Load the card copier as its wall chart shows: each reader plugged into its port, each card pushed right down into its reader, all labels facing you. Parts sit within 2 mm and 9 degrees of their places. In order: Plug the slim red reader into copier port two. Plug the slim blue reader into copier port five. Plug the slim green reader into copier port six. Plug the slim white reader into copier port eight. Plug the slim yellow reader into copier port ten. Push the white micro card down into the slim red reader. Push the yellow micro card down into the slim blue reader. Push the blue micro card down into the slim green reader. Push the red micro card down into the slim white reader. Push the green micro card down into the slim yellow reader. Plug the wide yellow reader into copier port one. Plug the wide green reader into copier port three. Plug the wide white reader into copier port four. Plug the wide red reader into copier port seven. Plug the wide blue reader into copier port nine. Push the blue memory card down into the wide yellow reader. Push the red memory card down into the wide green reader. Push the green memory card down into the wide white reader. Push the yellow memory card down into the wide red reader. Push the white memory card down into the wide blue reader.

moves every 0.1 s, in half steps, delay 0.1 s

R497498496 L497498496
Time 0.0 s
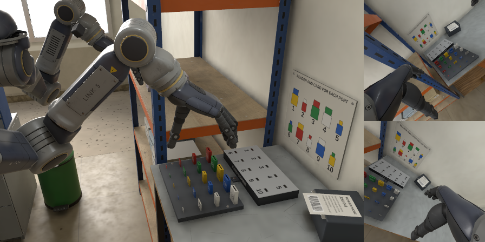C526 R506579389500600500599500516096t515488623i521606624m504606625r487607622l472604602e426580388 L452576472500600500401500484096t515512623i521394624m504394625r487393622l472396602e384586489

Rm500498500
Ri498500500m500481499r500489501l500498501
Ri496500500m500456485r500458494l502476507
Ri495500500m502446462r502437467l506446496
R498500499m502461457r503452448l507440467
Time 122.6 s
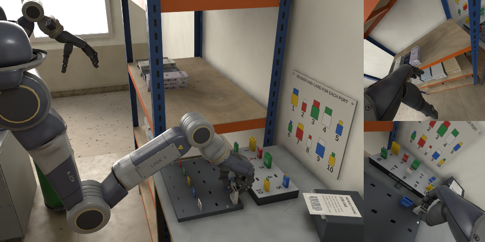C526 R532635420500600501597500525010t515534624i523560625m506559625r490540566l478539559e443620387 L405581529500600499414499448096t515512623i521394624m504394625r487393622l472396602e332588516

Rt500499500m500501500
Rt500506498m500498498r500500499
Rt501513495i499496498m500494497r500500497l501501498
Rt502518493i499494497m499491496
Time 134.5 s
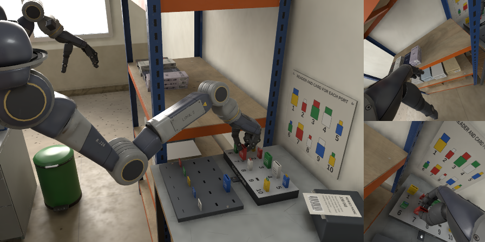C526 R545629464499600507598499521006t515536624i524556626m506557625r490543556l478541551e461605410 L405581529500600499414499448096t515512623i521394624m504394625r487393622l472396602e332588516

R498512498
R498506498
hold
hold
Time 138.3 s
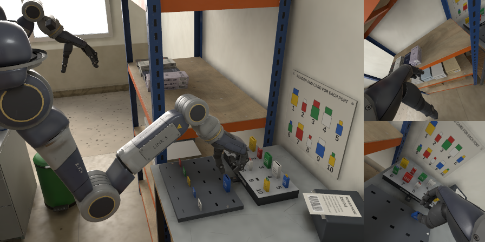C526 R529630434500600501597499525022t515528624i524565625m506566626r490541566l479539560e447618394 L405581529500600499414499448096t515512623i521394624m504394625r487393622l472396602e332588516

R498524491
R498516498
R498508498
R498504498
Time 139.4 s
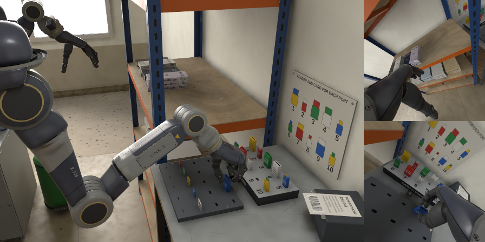C526 R529635432500600501597500525020t515529624i524564625m506564626r490541566l479539560e443619391 L405581529500600499414499448096t515512623i521394624m504394625r487393622l472396602e332588516

Rt500505500i500496500m500494499
Rt500505500i500496500m500495500
Rt500501500i499495500m500500501
Rt501504499i499499500m500499499
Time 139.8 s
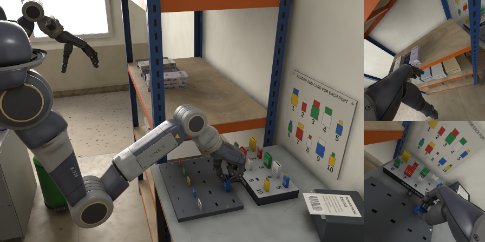C526 R529635432500600501597500525009t515534625i524559625m506557626r490541566l479539560e443619391 L405581529500600499414499448096t515512623i521394624m504394625r487393622l472396602e332588516

Rt501511496i499497498m500495497r500500499l500500498
Rt502517494i499494497m499492496r500500497
Rt502518494i499492497m499491496l501500497
R500496498r500500497
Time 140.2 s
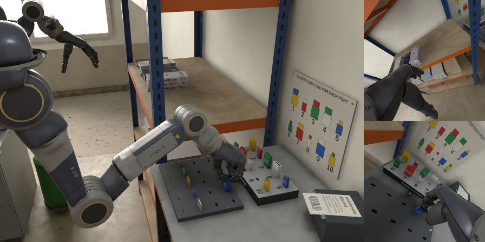C526 R529635432500600501597500525007t515536624i524558625m506557625r490541564l479539558e443619391 L405581529500600499414499448096t515512623i521394624m504394625r487393622l472396602e332588516

R498490498r500500497l501501498
R500482498t501516494l500500498
R506474499r500500497l500500498
R521470505
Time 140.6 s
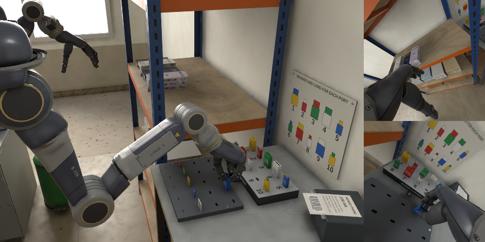C526 R529633432500600501597500525006t515537624i524558625m506557625r490541561l479540555e444619391 L405581529500600499414499448096t515512623i521394624m504394625r487393622l472396602e332588516

R543472509500500498500r500501497l500501498
R562474516
R576476519501500496500
R574482516r500501498l500501498
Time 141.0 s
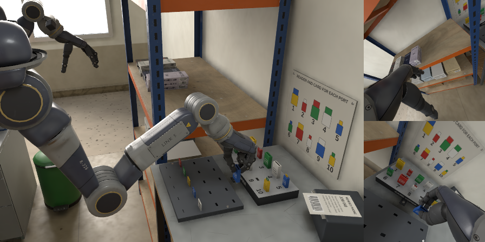C526 R538627435500600501597499525006t515537624i524558625m506557625r490541558l478541553e452615396 L405581529500600500414499448096t515512623i521394624m504394625r487393622l472396602e332588516

R561492513501500496500
R539502509
R518510502
R504512499
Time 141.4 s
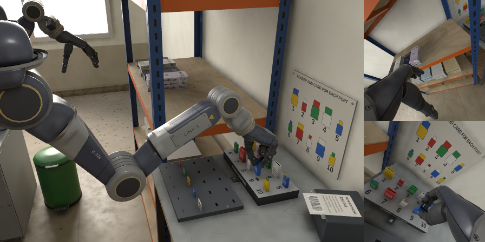C526 R551625438502600501597498526006t515537624i524558625m506557625r490542556l478542551e462609401 L405581529500600499414499448096t515512623i521394624m504394625r487393622l472396602e332588516

R498510498
R498506498
hold
hold
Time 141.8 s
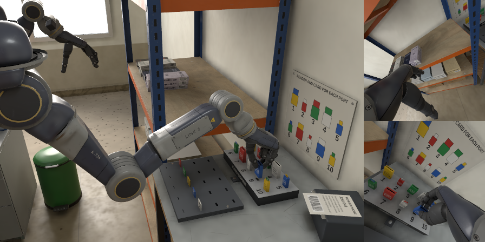C526 R552628438503600501597497526006t515537624i524558625m506557625r490542556l478542551e461609400 L405581529500600499414499448096t515512623i521394624m504394625r487393622l472396602e332588516

hold
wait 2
R498500500500494500500
R498502500500490502500
R498504498
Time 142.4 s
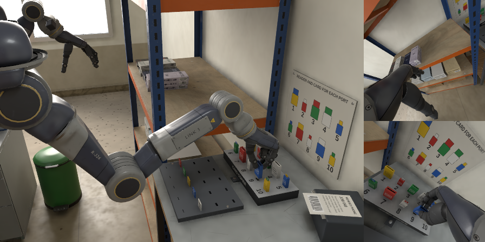C526 R552628439503600501596497527006t515537624i524558625m506557625r490542556l478542551e461609400 L405581529500600499414499448096t515512623i521394624m504394625r487393622l472396602e332588516

R498506498
R498512498
R498514498
R498508498
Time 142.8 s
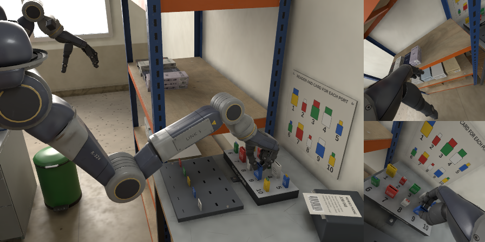C526 R552630439502600501595498530006t515537624i524558625m506557625r490542556l478542551e461610400 L405581529500600499414499448096t515512623i521394624m504394625r487393622l472396602e332588516

hold
hold
hold
R498510498t502518493i498491497m500489495r500501500
R498518498t502522491i498489496m499488494
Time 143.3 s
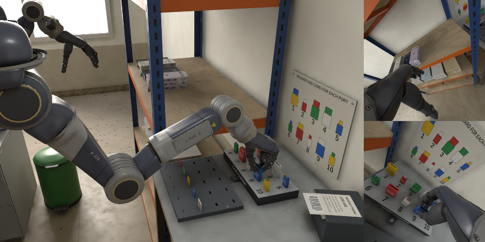C526 R552631439502600501595498530006t515537624i524558625m506557625r490542556l478542551e461610399 L405581529500600499414499448096t515512623i521394624m504394625r487393622l472396602e332588516

R498524498
R498528498
R498530498
R499526496
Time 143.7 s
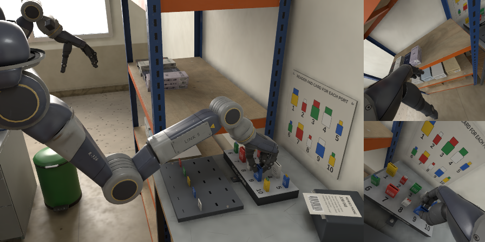C526 R552631439503600501595496530005t514537624i524557625m505556625r490543556l478542551e461610399 L404581529500600500414500448096t515512623i521394624m504394625r487393622l472396602e332588516

R497514495t504524490
R497502495
R498496498
R497492497
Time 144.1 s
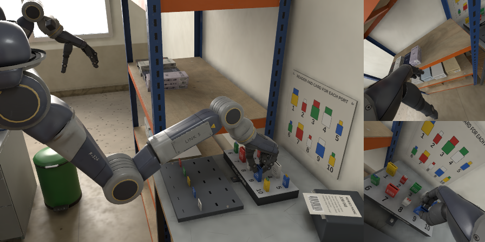C526 R552631439502600501595498530006t514536624i524557625m505556625r490543556l478542551e461610400 L405581529500600499414499448096t515512623i521394624m504394625r487393622l472396602e332588516

R497492497
hold
hold
R498496498t501512496i498495498m500494497
R498498498t500499500i500499500m500499500
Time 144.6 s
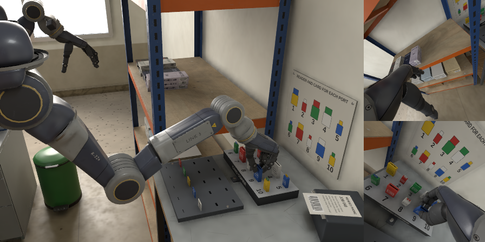C526 R552631439502600501595498530006t514536624i524557625m505557625r490543556l478542551e461610399 L405581529500600499414499448096t515512623i521394624m504394625r487393622l472396602e332588516

Rt500499500i500501500m500501500
Rt500498500i501503500m500503500
Rt500497500i500504500m500504500
R498498498t500494500i500506500m500506500r500499502l500499501
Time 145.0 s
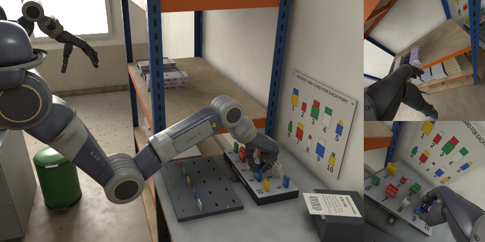C526 R552631439502600501595498530011t514534624i525560625m505559625r490543556l478542551e461610399 L405581529500600500414499448096t515512623i521394624m504394625r487393622l472396602e332588516

R498492498i499504500r500497503l501497503
R498484498t501497500m501503500r500498506l501498505
R497474497r500499504
R491468496l500500502
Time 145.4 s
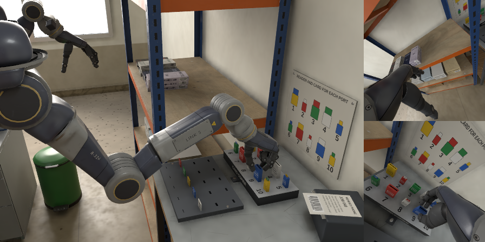C526 R552629439502600501595498530021t514529624i524565625m505565625r490540560l479539554e461610400 L405581529500600499414499448096t515512623i521394624m504394625r487393622l472396602e332588516

R463478490r500500502l500500502
R433494481
R413508475500502502500r500500502
R404516471500504502500r500500502l500500502
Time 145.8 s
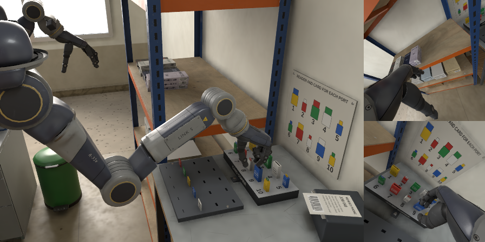C526 R541625436502600501596498529022t515528624i524565625m506565625r490540563l478539557e453615397 L405581529500600499414499448096t515512623i521394624m504394625r487393622l472396602e332588516

R400520470500504502500r500500502
R400524472r500500502
R402526472499502504500
R406526471
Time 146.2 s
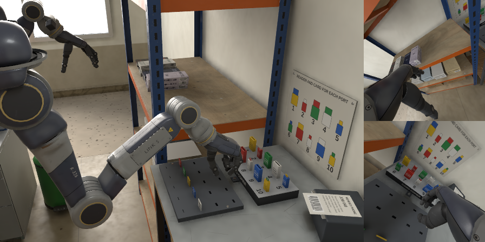C526 R522629431502600501596498527022t515528624i524565625m506565625r490540565l478539559e440620389 L405581529500600499414499448096t515512623i521394624m504394625r487393622l472396602e332588516

R423528477500502502500
R446530484500502502500
R474530490
R493526496
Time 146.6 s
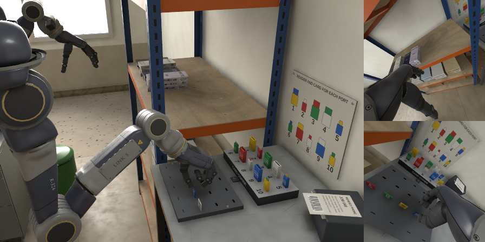C526 R506635426501600501597499526022t515528624i524565625m506565625r490540566l478539559e426623378 L405581529500600499414499448096t515512623i521394624m504394625r487393622l472396602e332588516

R500518498
R498508498
R498502498
hold
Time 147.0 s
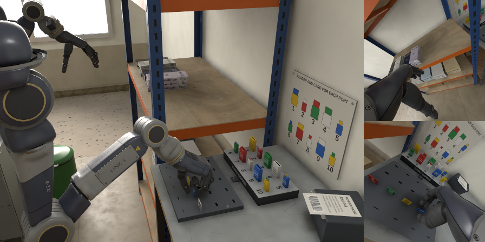C526 R505639426500600500597500526022t515528624i524565625m506565625r490540566l478539559e424623376 L405581529500600499414499448096t515512623i521394624m504394625r487393622l472396602e332588516

hold
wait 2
Rt500505500i500496500m500495500
hold
Rt500505500i500495500m500495500
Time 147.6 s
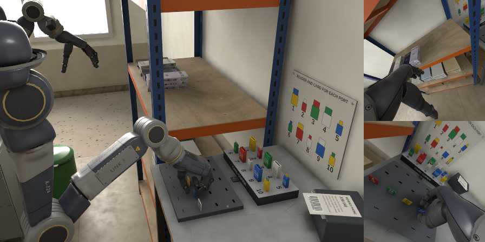C526 R505639426500600500597500526020t515529624i524564625m506564625r490540566l478539559e424623376 L405581529500600499414499448096t515512623i521394624m504394625r487393622l472396602e332588516

Rt500504500i500495500m500495500
Rt500504500i500495500m500495500
Rt500504500i500495500m500495500
Rt500504500i500495500m500494500
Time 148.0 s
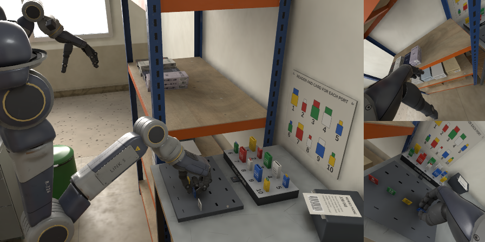C526 R505639426500600500597500526007t515535624i524557625m506557626r490540566l478539559e424623376 L405581529500600499414499448096t515512623i521394624m504394625r487393622l472396602e332588516

Rt500504500i500495500
R498496498t500505500i500496500m500499500
R498490498t500505498i499498499m500498498
R502482500t501510496i498496498m500495497r500500497l501501498
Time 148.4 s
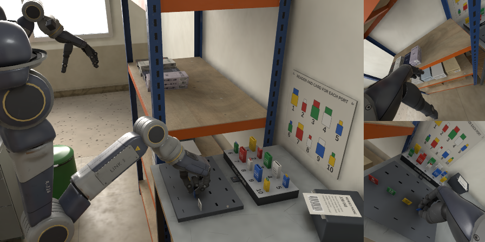C526 R505639426500600500597500526000t515538625i524553626m506553626r490540566l478539559e424623376 L405581529500600499414499448096t515512623i521394624m504394625r487393622l472396602e332588516

R509474506t501514494i498494497m499492496
R522470521r500500497l501501497
R538472539500500498500i499493497r500500497
R553472555l500500498
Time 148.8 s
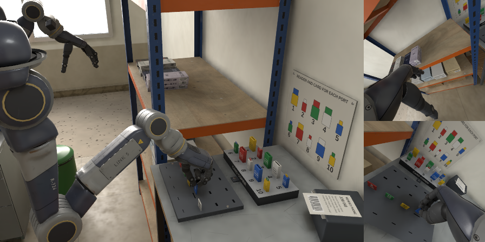C526 R507634429500600501597500526000t515540624i523553625m506552625r490540563l479540557e429623380 L405581529500600500414499448096t515512623i521394624m504394625r487393622l472396602e332588516

R563470565500500498500r500500497l500500498
R566468572501500496500
R566466572501500494500r500500497l500501498
R566466570
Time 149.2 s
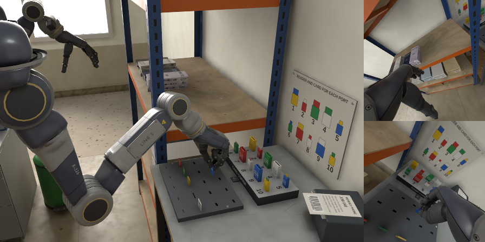C526 R521628443502600500597498526000t515540624i524552625m506552625r491540560l479540554e444619394 L405581529500600500414499448096t515512623i521394624m504394625r487393622l472396602e332588516

R566468570503500497500r499501498l500501498
R568470570503500495500
R568472570
R568474570501500496500r500501499l500500499
